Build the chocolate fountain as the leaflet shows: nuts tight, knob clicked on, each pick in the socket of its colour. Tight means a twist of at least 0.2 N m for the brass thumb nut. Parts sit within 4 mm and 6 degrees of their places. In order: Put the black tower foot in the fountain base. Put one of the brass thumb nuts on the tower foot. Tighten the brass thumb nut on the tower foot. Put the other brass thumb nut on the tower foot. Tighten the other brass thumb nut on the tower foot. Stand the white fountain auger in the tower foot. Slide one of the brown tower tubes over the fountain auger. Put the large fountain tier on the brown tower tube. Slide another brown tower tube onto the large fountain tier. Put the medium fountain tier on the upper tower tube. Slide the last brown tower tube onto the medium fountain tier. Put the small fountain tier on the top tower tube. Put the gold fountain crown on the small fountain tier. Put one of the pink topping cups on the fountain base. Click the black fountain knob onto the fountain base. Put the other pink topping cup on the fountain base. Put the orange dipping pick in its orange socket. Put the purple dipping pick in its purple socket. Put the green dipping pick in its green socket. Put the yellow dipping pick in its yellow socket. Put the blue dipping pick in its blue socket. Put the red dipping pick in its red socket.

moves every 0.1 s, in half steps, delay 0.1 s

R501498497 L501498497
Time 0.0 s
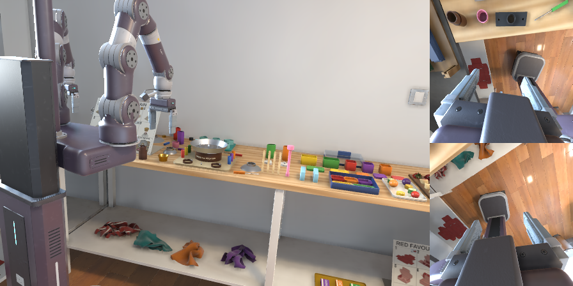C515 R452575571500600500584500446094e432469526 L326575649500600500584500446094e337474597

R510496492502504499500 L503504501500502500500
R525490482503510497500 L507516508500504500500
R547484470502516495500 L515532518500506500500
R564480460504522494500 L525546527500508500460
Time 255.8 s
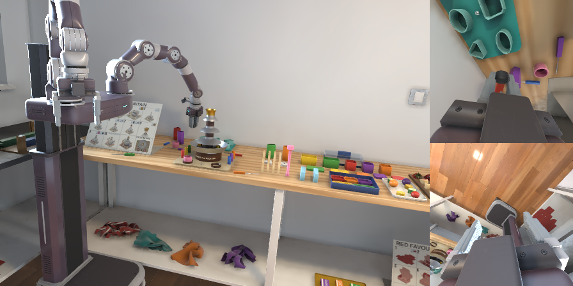C515 R402553483500600500412500452094e376454531 L474604738494595530431518430027e442499689

L488492422488462489500
L487494423488462492500
L485494424488462492500
L485496427489460493500
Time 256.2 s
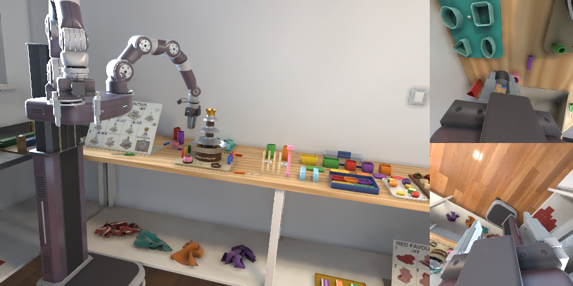C515 R402553483500600500412500452094e376454531 L472603722495597522454517413027e441493683

L483496429488460494500
L485496430489460496500
L483496431489462496500
L482498433490462498500
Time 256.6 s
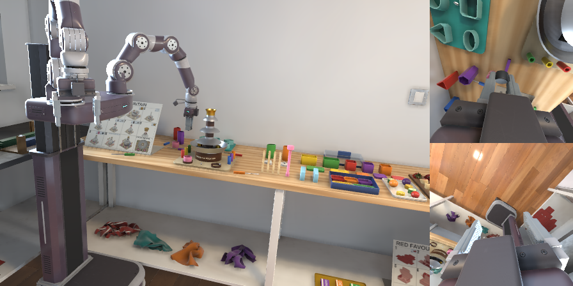C515 R402553483500600500412500452094e376454531 L469602709494599514478512403027e441488678

L481498435490460498500
L481500438492460499500
L482498440492460499500
L482498440492460499500
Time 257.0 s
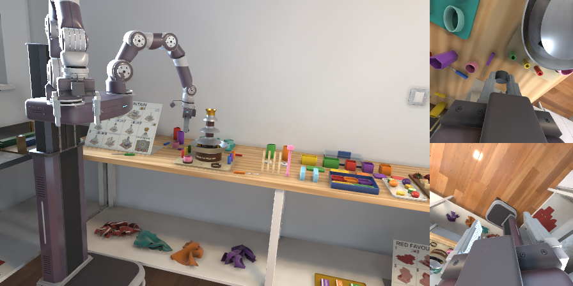C515 R402553483500600500412500452094e376454531 L465602693493600505509506401027e440485673

L484498441492460499500
L484500446493460501500
L483500447491460502500
L484500449494460502500
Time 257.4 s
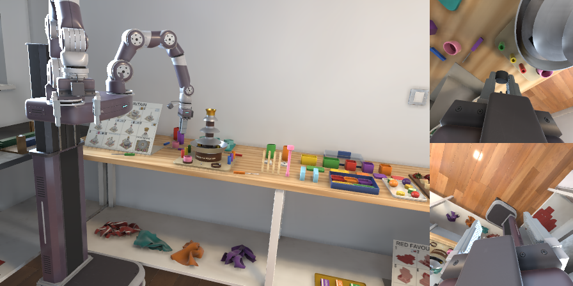C515 R402553483500600500412500452094e376454531 L462602683493600499534501406027e439483669

L485500450494460502500
L487500452494460502500
L487500452494460502500
L486500454495460504500
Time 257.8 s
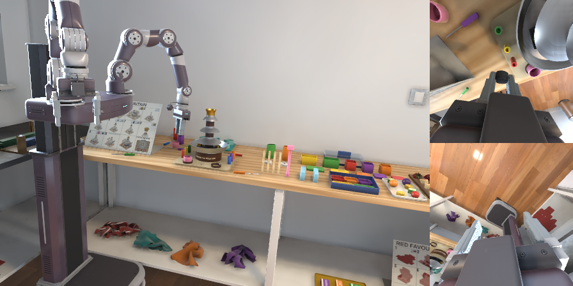C515 R402553483500600500412500452094e376454531 L459603671493599492563499422027e439481665

L489500458495462504500
L490500459495462504500
L491500461495462504500
L493500462495460504500
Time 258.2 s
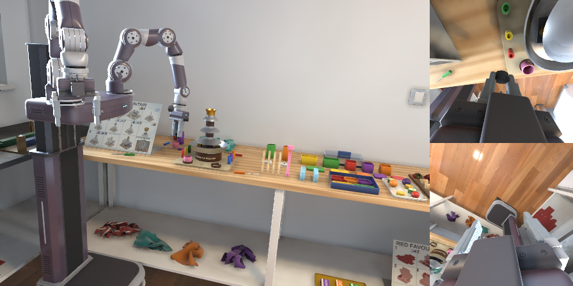C515 R402553483500600500412500452094e376454531 L457603662493599487582499443027e440481661

L494500464497460503500
L495500465497460503500
L496502467497462503500
L498502468497462503500
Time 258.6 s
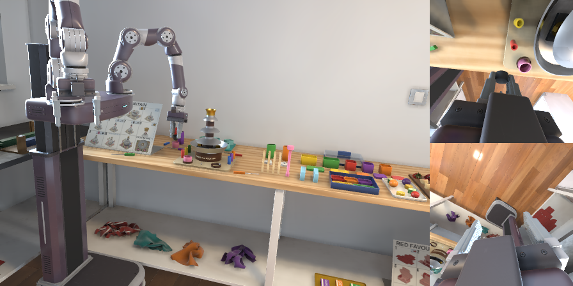C515 R402553483500600500412500452094e376454531 L456603654495598483595500470027e440480658

L500502469498460504500
L502502470498460504500
L501502473497462503500
L504502476497462503500
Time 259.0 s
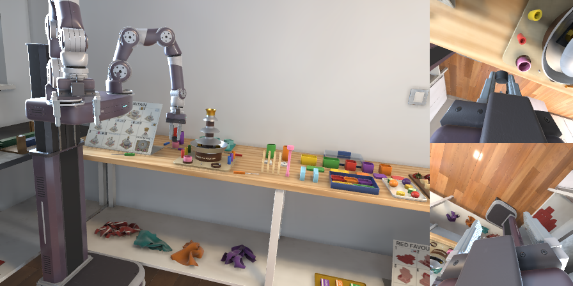C515 R402553483500600500412500452094e376454531 L456604647497598481600503498027e440481655

L507502477497460503500
L507502477500460503500
L508502478500462503500
L511504481498462501500
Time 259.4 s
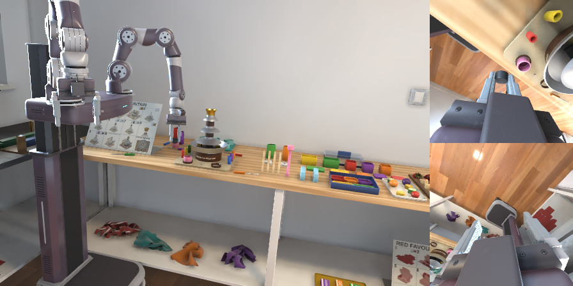C515 R402553483500600500412500452094e376454531 L457605642501598480596505527027e440482651

L513504482500460500500
L515504483500460500500
L515504483500460500500
L517504486499460498500
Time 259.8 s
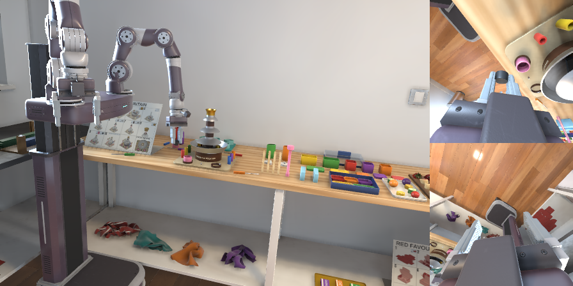C515 R402553483500600500412500452094e376454531 L459606638505598480586506550027e440483648

L517504486499460498500
L520504489500462497500
L521504491500462497500
L524506491500460497500
